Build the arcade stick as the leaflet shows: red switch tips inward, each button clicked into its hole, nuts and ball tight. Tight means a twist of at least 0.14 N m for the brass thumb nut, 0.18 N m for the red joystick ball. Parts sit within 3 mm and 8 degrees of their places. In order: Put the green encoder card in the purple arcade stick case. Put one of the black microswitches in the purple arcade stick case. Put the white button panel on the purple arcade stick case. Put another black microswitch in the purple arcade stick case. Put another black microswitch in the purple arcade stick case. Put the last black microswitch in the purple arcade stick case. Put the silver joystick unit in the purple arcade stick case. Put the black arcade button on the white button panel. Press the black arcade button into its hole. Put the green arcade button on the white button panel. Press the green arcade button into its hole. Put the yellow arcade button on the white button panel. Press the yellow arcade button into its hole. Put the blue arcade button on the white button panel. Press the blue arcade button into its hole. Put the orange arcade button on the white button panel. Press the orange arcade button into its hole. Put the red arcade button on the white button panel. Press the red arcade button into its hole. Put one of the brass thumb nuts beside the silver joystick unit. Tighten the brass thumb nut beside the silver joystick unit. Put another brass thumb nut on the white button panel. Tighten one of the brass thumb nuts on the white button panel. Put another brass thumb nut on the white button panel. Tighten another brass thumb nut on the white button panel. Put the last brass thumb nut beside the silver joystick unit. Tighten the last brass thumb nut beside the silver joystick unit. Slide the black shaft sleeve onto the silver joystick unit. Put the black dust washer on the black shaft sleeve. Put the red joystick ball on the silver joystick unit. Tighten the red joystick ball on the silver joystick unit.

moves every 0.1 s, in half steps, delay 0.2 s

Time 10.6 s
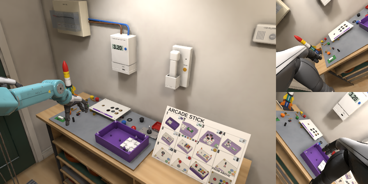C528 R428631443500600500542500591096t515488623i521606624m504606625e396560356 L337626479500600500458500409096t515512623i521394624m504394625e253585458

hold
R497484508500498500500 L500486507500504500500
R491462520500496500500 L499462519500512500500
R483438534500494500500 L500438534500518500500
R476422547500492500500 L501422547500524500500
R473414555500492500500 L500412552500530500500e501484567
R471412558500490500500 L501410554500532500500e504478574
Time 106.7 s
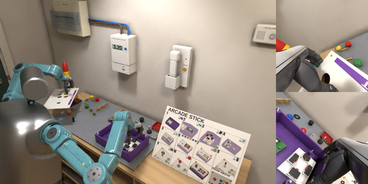C528 R496684465500600500562500578088t515491624i520601626m504588626e461661381 L375665578501600503484503401065t515493624i521412625m504414626e302625576

hold
R501500503t500502501i501499500m500499500
R508496514t500506502i501501500m500499500
R516494525t500511503i501500500m500497500
R520494530t500505501i500500499m500497500
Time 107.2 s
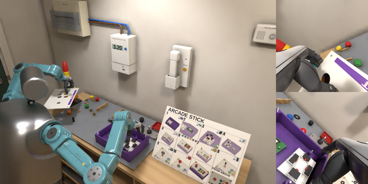C528 R496683467500600500562500578096t515490624i523599626m506603626e462661382 L375665578501600503484503401065t515493624i521412625m504414626e302625576

R522494531t500503500m500496500
R521494532m500496500
R519496531t500502499i501500498m500496499
R519498531500502500500t500503499i501498498m500496499
R519500531t500503500i500496498m500495500
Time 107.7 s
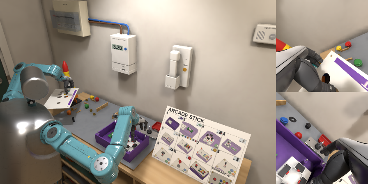C528 R502682475500600500562500578085t515497625i523596627m506598625e468655389 L375665578501600503484503401065t515493624i521412625m504414626e302625576

R521500532t500504500i500499499m500494500
R522500531t500506500i500496500m500494500
R520500530t500505500i500495500m500495500
R519500531t500505500i500495500m500495500
R519500531501502498500t500504500i500495500m500495500
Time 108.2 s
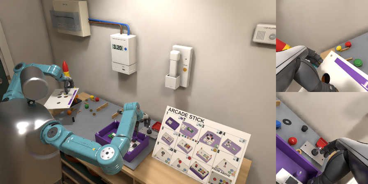C528 R508682484499600500563501578069t515504624i524589625m506589625e473651396 L375665578501600503484503401065t515493624i521412625m504414626e302625576

R519500531t500504500i500498500m500498500
R519500531t500501500i500498500m500498500
R521502532t500504500i500495500m500495500
R522504531t500504500
R520504530t500504500i500495500m500495500e513482530
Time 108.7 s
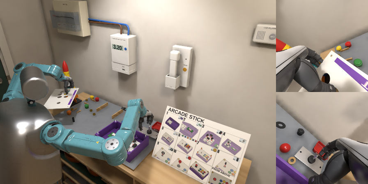C528 R513682493500600500563500577059t515509624i524583625m506583625e477647405 L375665578501600503484503401065t515493624i521412625m504414626e302625576

R519506531t500504500i500495500m500495500
R519510531t500504500i500495500m500495500
R516520525t500504500i500496500m500496500
R511522518t500504500
R505514507t500501500
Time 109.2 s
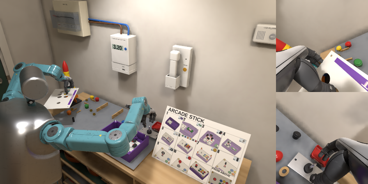C528 R518685500500600500563500577047t515515624i524577625m506577625e479644413 L375665578501600503484503401065t515493624i521412625m504414626e302625576

R503504502t500505500i500497500m500497500
Rt500501500i500499500m501500500 Lt503470496m499509499
Rt500505500i500498500m500498500
R498504499t499500500i500501500m500501500
R500520500500502500500
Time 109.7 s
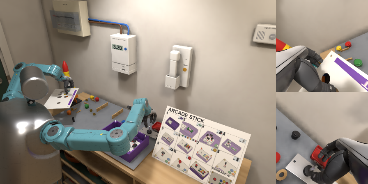C528 R518687501500600500563500577041t515519624i524574625m506575625e479645414 L375665578501600503484503401065t516493624i521412625m503415626e302625576

R501536498t500499500
R501548498t500499500
R500550500
R500544500
R500534500
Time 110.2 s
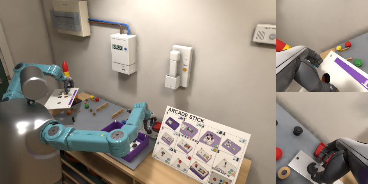C528 R519696501500600500564500577042t515519624i524575625m506575625e480647413 L375665578501600503484503401065t516493624i521412625m503415626e302625576

R500520500
R500506500
hold
Rt500503500i500497500m500498500
Rt500505500i500495500m500496500 Lt501470496m501509499
Rt500505500i500495500m500496500
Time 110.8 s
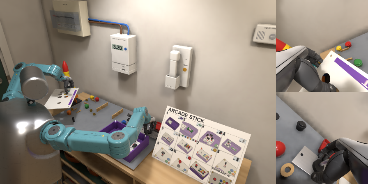C528 R519701501500600500564500577042t515518624i524575625m506575625e480649413 L375665578501600503484503401065t516493624i521412625m503415626e302625576

Rt500505500i500501500m500496500
Rt500499500i500502500m500496501
Rm500496501
Rm500495500
Rm500494500
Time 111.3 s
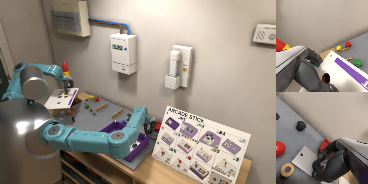C528 R518701501500600500564500577033t515523625i524574626m506569626e480649413 L375665578501600503484503401065t516493624i521412625m504415626e302625576

Rm500494500
Rt501506499i500497499m500498499
Rt501513497i499493499m500495497
Rt502520495i499490498m500493496
Rm500491496
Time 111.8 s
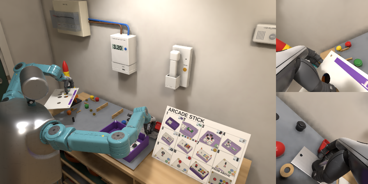C528 R519701501500600500564500577029t515524624i524571625m506565625e480649413 L375665578501600503484503401065t516493624i521412625m504415626e302625576

R500500500t501517496i500494499m500489496
hold
Rt500514497i500496500m499490497 Lt500470496
Rt499511497i499498499m499491497
R500496500
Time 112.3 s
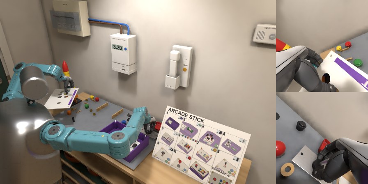C528 R518701501500600500564500577024t516527624i524567625m506565625e480649413 L375665578501600503484503401065t515493624i521412625m504414626e302625576

R500478500500496500500
R500458500500490500500
R497454501500478500500t500513497i500497500m500490497
R494462499500468500500t500514496i500496499m500490496
R493470496500462500500t500516496i500495499m500489496e498490495
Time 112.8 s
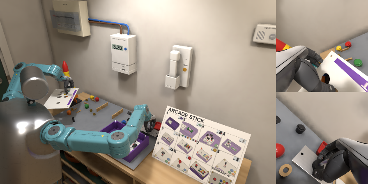C528 R518694501500600500557500582025t516526624i523567624m506565625e479647413 L375665578501600503484503401065t514493624i521412625m504414626e302625576

R492474493500460500500t500517495m500488495
R489474491500462500500t500518495i499494499m500487495
R486476488500462500500 Lt503470496
R483480486500462500500
R482482483500462500500
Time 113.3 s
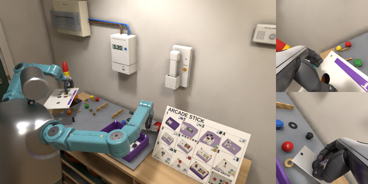C528 R515687499500600500525500597024t516527624i523566625m507565626e479646412 L375665578501600503484503401065t514493624i521412625m504414626e302625576

R481484480500462500500
R479488477500462500500
R475490475499460502500
R473490471499460502500
R472492468500462500500
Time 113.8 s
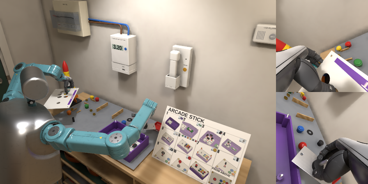C528 R510684494500600500489500599024t516527624i523566625m507565626e479647410 L375665578501600503484503401065t515493624i521412625m504414626e302625576

R469494466500462500500
R466498463500462500500
R463504459499462502500
R462506458499462502500
R459506454500462500500
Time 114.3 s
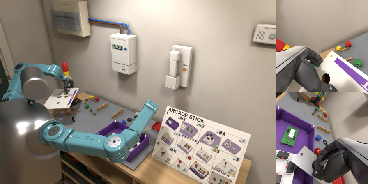C528 R501683484500600501455500589024t516527624i523566625m507565626e477649406 L375665578501600503484503401065t515493624i521412625m504414626e302625576

R457508450500462500500
R458512451497464501500
R466518463497472501500
R478520474499480502500
R489514487 Lt504470496
